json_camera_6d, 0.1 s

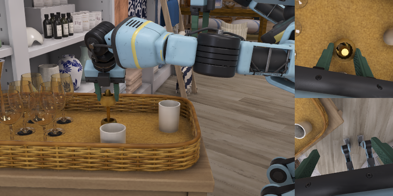R 189 -240 1259, -1 95 32, 43 -28 86, 110. L -119 -5 1060, 0 73 68, 100 2 -2, 41. Camera 483, 1 -95 -32
{"right": {"position": [0.189, -0.240, 1.259], "rotation": [-0.902, -0.149, 0.406, 0.433, -0.283, 0.856], "gripper": 0.110}, "left": {"position": [-0.119, -0.005, 1.060], "rotation": [0.026, -0.681, 0.731, 1.000, 0.019, -0.019], "gripper": 0.041}}

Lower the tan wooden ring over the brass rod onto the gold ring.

{"right": {"position": [0.189, -0.240, 1.259], "rotation": [-0.902, -0.149, 0.406, 0.433, -0.283, 0.856], "gripper": 0.110}, "left": {"position": [-0.119, 0.011, 1.065], "rotation": [0.019, -0.696, 0.718, 1.000, 0.016, -0.010], "gripper": 0.036}}
